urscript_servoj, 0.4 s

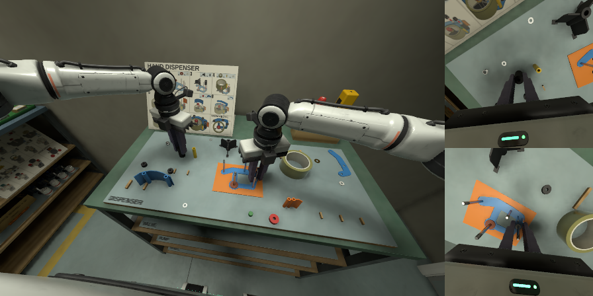R joints 87 23 -92 96 87 -87 53, 451 -65 30, 0 0 -100, 33 -94 0, 21. L joints 105 37 -113 85 103 -77 23, 525 224 55, 0 0 -100, -36 -93 -1, 22. Torso joints 344. Base. Head 8 45. Camera 149 10 465, 70 9 -71, 13 -99 0
servoj([1.5187, 0.4031, -1.6010, 1.6668, 1.5155, -1.5266, 0.9258]) # right
rq_move(213) # right
servoj([1.8244, 0.6478, -1.9766, 1.4884, 1.7933, -1.3444, 0.4093]) # left
rq_move(212) # left
set_torso([0.344])
set_base([0.000, 0.000, 0.0000])
set_head([0.1311, 0.7926])

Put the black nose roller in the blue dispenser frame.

servoj([1.5648, 0.4067, -1.5593, 1.6795, 1.5634, -1.5812, 0.9325]) # right
rq_move(211) # right
servoj([1.8767, 0.6513, -1.9395, 1.4883, 1.8245, -1.4183, 0.4076]) # left
rq_move(221) # left
set_base([0.000, 0.000, -0.0002])
